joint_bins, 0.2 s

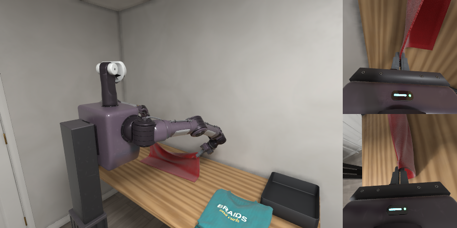R joints 87 15 -137 32 -25 79 -111, 630 -140 180, -26 65 -72, 93 -3 -37, 3. L joints 100 48 -120 74 -56 5 -146, 623 359 184, 26 0 -97, -96 -9 -26, 3. Torso joints 825. Base. Camera -375 -772 779, 73 64 -24, 66 -75 0

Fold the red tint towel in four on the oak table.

128 128 128 127 128 128 128 0 128 128 128 128 128 128 128 0 128 128 128 128
